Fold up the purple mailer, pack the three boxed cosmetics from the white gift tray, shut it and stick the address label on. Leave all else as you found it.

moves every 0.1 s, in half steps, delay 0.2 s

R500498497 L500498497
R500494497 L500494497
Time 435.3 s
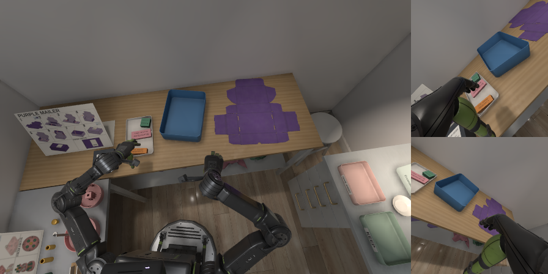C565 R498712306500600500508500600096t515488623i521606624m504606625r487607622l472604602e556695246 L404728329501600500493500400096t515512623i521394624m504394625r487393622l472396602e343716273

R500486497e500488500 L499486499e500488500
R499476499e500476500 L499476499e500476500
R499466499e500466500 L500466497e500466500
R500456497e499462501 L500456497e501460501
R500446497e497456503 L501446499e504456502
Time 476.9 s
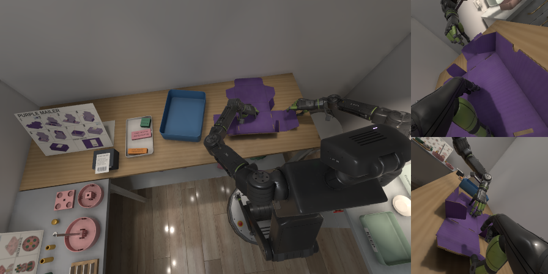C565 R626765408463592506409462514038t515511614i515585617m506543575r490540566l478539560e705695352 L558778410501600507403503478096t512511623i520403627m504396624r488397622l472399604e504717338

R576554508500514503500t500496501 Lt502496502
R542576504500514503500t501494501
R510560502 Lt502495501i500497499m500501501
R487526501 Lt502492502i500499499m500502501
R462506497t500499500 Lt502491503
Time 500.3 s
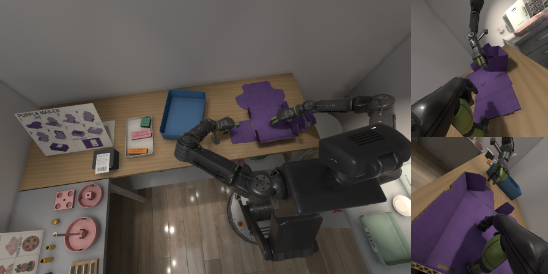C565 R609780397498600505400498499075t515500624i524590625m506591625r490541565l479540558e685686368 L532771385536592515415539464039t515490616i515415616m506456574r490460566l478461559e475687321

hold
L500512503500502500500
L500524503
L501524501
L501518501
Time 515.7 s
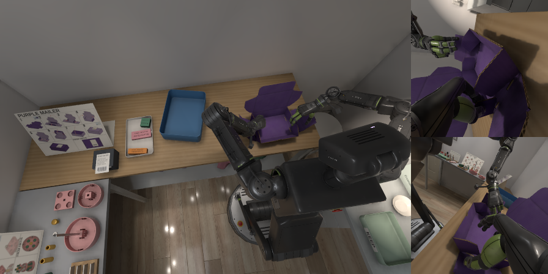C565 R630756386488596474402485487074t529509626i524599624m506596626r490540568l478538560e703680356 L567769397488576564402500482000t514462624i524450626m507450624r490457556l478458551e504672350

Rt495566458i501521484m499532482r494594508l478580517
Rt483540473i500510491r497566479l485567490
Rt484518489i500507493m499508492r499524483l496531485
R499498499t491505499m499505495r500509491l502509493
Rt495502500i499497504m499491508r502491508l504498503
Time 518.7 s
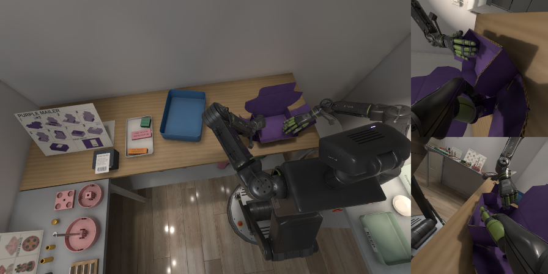C565 R631777380488596474402485487000t556604575i522616620m504622622r486618618l463618591e702690356 L567769397488576564402500482000t516462624i523449626m506450625r490457556l478458551e504672350

R491502517
R491502517 Lt508474488
R489504518
R491506519500500500500
R491506519
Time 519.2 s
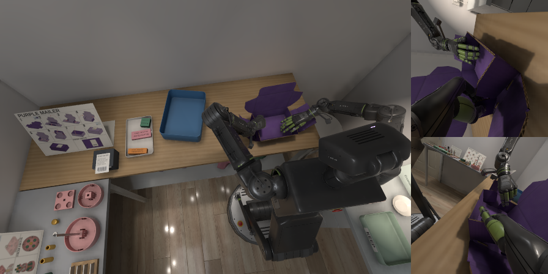C565 R629779384488596474402484487000t556604574i522616620m504622622r486618618l463618591e698693359 L567769397488576564402500482000t515462624i523449626m506450625r490457556l478458551e504672350

R491508517
R491510517
R492510515
R497512508
R500514503
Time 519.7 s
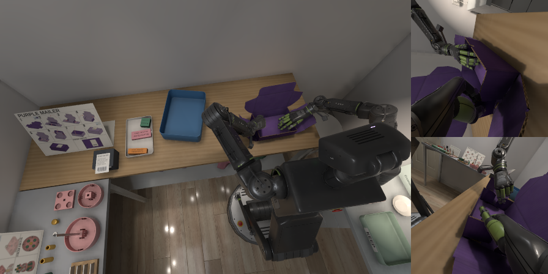C565 R627781390488596474402484487000t556604574i522616620m504622622r486618618l463618591e693696361 L567769397488576564402500482000t515462624i523449626m506450625r490457556l478458551e504672350

hold
R501512499 L500508497
hold
hold
hold
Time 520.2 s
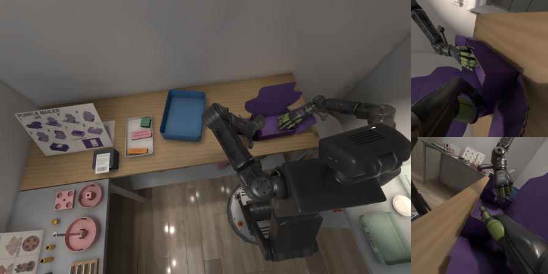C565 R626782391487596476402484487000t555604574i522616620m504622622r486618618l463618591e692697362 L567769397488576564402500482000t515462624i523449626m506450625r490457556l478458551e504672350

Lt507478491i496516493m499504498
Lt503491497i499507497m500502499
Lt500501500i499499500m500499500
Lt500502500i497496501m500497500
Lt500504500i499495500m500495500
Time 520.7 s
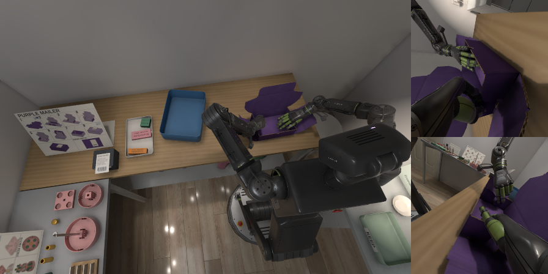C565 R626782391488596476402484487000t555604574i522616620m504622622r486618618l463618591e692697362 L567769397488576564402500482000t515463624i525449626m506449625r490457556l478458551e504672350

Lt501514500i500483499m500486500r500502504l501502502
Lt500521500i500480499m500481500r500501504l501503503
Lt500514500i499486499m500482500r500502507l500502505
Lt500506500i500491500
Lr500500503l500501503
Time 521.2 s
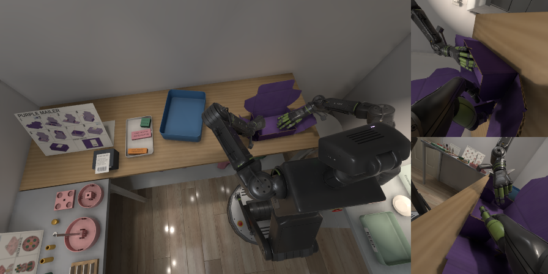C565 R626782391488596475402484487000t555604574i522616620m504622622r486618618l463618591e691697362 L567770396488576564402500482026t515476624i524433626m506436625r490459559l479460553e504673350

Lr500500502l501500502
Lr500500502l501500502
Lr500500502
Lr500500502l500500501
L499496499l500500501
L499468499e490478493
L499432499497500500500
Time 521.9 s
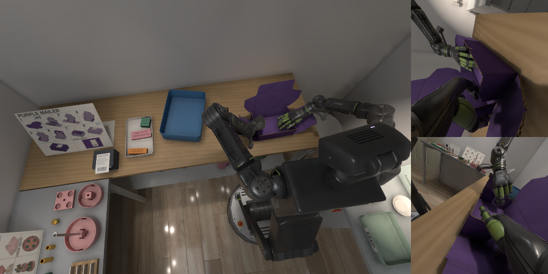C565 R626782391488596475402484487000t555604574i522616620m504622622r486618618l463618591e691697362 L567770396488576563402500482042t515482624i524424626m506425625r490459566l479461559e504673350

L496416493479500489500
L492422483453502476500
L489428477439504467500
L488432478437504468500
L492452486457502477500
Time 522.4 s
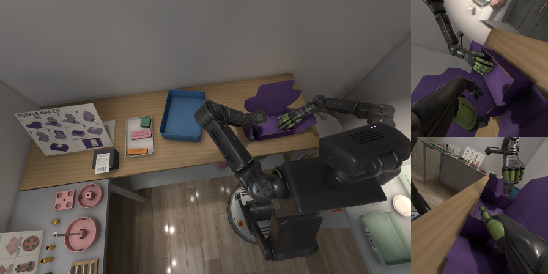C565 R626782391488596475402484487000t555604574i522616620m504622622r486618618l463618591e691697362 L567753393499590544402508482042t515482624i524424626m506425625r490459566l479461559e498660344

L497478494482500489500
hold
hold
hold
hold
L499498496
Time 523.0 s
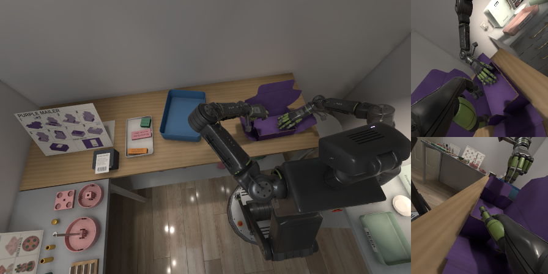C565 R626782391488596475402484487000t555604574i522616620m504622622r486618618l463618591e691697362 L566745390513597521403517481042t515482624i524424626m506425625r490459566l479461559e493656339

hold
hold
hold
R502508493493500498500 L451494480495494486500
R503508492490500498500 L404490461490488469500
R500508492489500497500 L383490453490486457500e383594371
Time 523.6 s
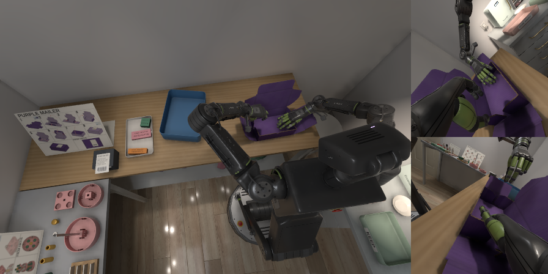C565 R626782391488596475402484487000t555604574i522616620m504622622r486618618l463618591e691697362 L565745389514597520404518481042t515482624i524424626m506425625r490459566l479461559e493656338

R500510492489500497500 L385496456492488456500e410604371
R502510493489500497500 L392516464499492455500
R503512494486498497500 L402534474509496451500
L431530485511498462500
L472512496506500483500
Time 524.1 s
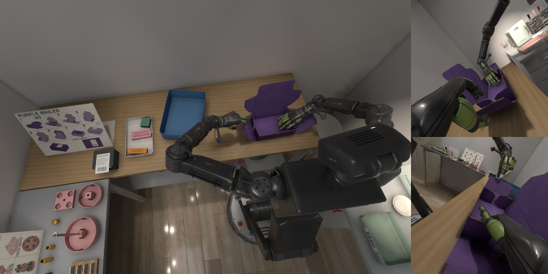C565 R626782390489595470402485488000t555604574i522616620m504622622r486618618l463618591e690697363 L536746378549585519421553470042t515482624i524424626m506425625r490459566l479461559e468678308

L497502503
L503500503500500500500
L503500500
R503512494489500497500
L503526500
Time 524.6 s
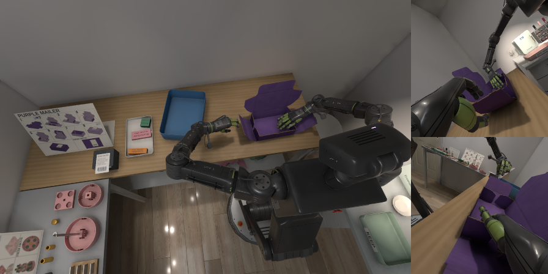C565 R626782390489595470402485488000t556604574i522616620m504622622r486618618l463618591e689697363 L530748377559577523428564473042t515482624i524424626m506425625r490459566l479461559e467686303

L506566500499500501500
L524572505499498501500
L551550510
R504514496 L569518515504504493500
L573486517508514479500
